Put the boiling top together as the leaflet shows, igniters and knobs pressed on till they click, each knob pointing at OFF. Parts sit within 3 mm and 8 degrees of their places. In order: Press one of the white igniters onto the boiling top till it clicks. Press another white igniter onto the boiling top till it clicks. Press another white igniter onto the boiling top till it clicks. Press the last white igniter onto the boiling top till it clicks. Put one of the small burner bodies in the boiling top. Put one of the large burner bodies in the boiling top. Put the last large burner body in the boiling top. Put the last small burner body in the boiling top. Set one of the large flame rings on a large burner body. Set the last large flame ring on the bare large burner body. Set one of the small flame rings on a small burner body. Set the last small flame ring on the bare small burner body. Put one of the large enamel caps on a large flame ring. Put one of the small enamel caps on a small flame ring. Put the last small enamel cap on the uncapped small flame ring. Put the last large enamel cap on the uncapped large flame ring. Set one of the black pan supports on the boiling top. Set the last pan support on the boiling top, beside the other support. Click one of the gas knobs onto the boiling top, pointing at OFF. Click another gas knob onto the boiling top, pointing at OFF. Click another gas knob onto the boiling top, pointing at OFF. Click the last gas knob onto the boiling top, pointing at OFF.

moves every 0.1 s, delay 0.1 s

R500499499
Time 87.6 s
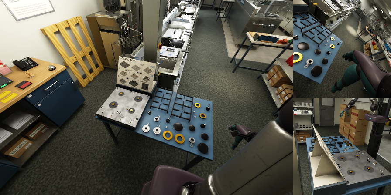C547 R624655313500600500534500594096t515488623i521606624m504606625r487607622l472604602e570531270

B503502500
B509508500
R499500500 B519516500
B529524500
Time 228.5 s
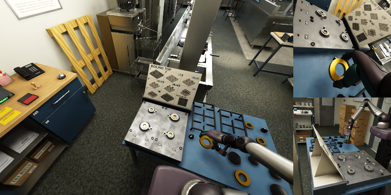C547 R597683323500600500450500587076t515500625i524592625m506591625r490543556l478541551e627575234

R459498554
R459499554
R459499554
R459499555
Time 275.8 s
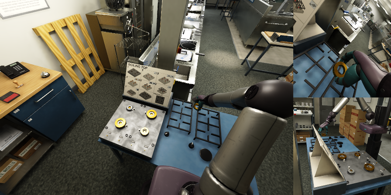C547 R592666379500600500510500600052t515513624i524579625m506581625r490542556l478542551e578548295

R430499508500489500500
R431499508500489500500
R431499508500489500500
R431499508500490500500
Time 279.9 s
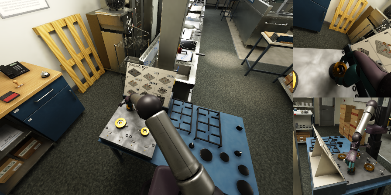C547 R464691396500600500449500586052t516513624i524579625m506581625r490543556l478542551e504581311

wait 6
R500499499
R500500499
R500502499
R500504499
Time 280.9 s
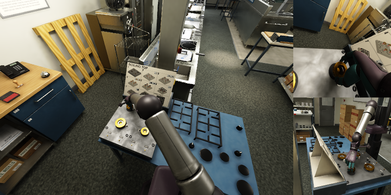C547 R464691396500600500449500586052t515513624i524579625m506581625r490543556l478542551e504581311

R500505499
R500505499
R501503498
R501501498
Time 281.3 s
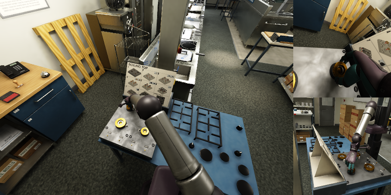C547 R463693396500600500449500586052t515513624i524579625m506581625r490543556l478542551e504583312

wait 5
Rt500515498i499493499m500493498
Rt501500500i500499500m500499500
R501498499t500498500i500502500m500502500
R501497499t500496500i500504500m500504500
R501489499t500490500i500510500m500510500r500499502l500499501
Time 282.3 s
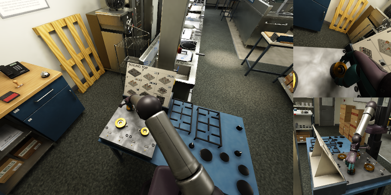C547 R463693396500600500449500586058t515510624i524582625m506583625r490543556l478542551e504583312

R503481497t500479499i500521500m500521500r500498504l501497503
R516478489i500519500r500499503l500499504
R533483479t500490499m500510500r500499506l500499503
R548491469l500501504
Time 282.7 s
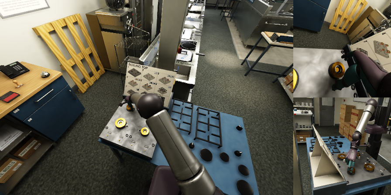C547 R468688394500600500449500586096t515490624i524603625m506603626r490541561l478540555e509575311

R556496464500501500500r500499505l501499504
R558498461499502500500r500500502l501499504
R559499461499504500500r500500502
R559499460499504500500
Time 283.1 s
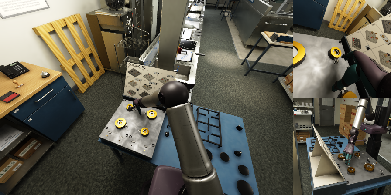C547 R487687382500600500452500587096t515490624i524602626m506603626r490540565l479539559e531564314

R559499460500504500500e571486498
R559498460500504500500e570490495
R559498461500505500500e567492491
R559499461499505500500e564494487
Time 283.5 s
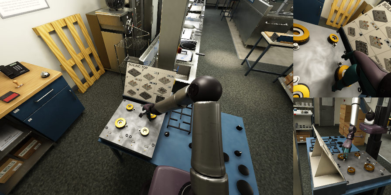C547 R507686369500600501456499590096t515490624i524602626m506603626r490540566l479539559e555560313

R559500461499505500500
R559500461499504500500
R560499461500505500500
R560499462500505500500
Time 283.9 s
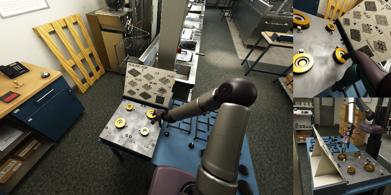C547 R526686357500600500461500592096t515490624i524602626m506603626r490540566l479539559e576558306

R560500461500505500500
R559500461500505500500
R559500461500505500500
R559499461500505500500e551502451
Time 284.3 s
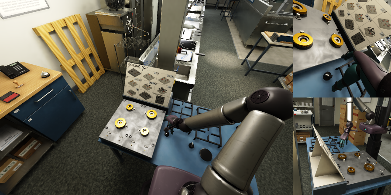C547 R546686344500600500467500594096t515490624i524602626m506603626r490540566l479539559e594558294

R559500462500505500500e549503446
R559501461499505500500e546504441
R559502461499504500500e541505438
R559503461499504500500
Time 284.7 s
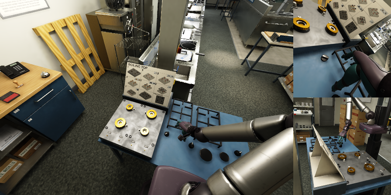C547 R566687332500600500472500596096t515490624i524602626m506603626r490540566l479539559e610559275

R559505462500505500500
R559507462500505500500
R558510462500505500500
R557514462500504500500
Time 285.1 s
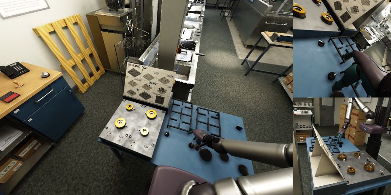C547 R586689320500600500478500597096t515490624i524602626m506603626r490540566l479539559e620563252

R555519463500504500500
R550528467500503500500
R542535472
R527537482
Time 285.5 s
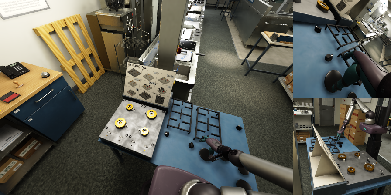C547 R604697309499600500481500598096t515490624i524602626m506603626r490540566l479539559e626575231

R514533490500501499500
R504521497
R500510499
hold
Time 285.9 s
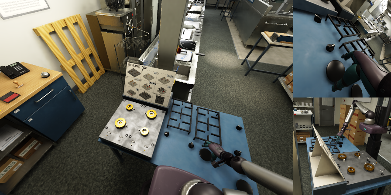C547 R608706306500600500482500598096t515490624i524602626m506603626r490540566l479539559e629584229

hold
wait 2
R499500500
R498500501
hold
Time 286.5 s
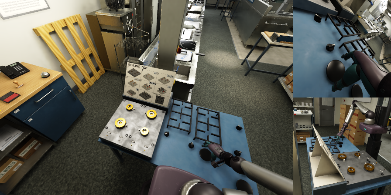C547 R608706306500600500482500598096t515490624i524602626m506603626r490540566l479539559e629584229

hold
R498500500
hold
hold
hold
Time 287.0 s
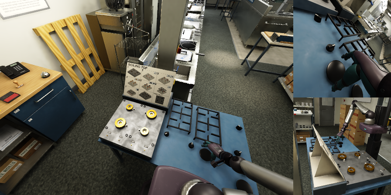C547 R607706307500600500482500598096t515490624i524602626m506603626r490540566l479539559e629584230

R499505499
R498511499
R498516499
R498516500
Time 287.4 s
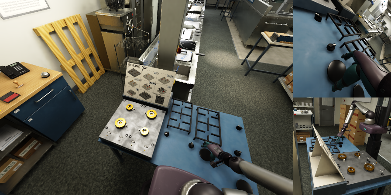C547 R607709306500600500482500598096t515490624i524602626m506603626r490540566l479539559e630586231

R499511500
hold
hold
hold
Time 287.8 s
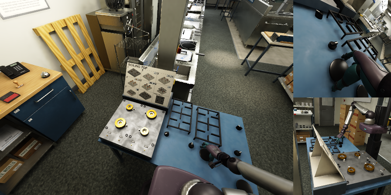C547 R607712307500600500482500598096t515490624i524602626m506603626r490540566l479539559e631589231

Rt500507501i500497500m500496500
Ri500497500
Rt500506500i500499499m500496499
Rt500504500i500505499m500496500
Rt499499500i500508498m500496500
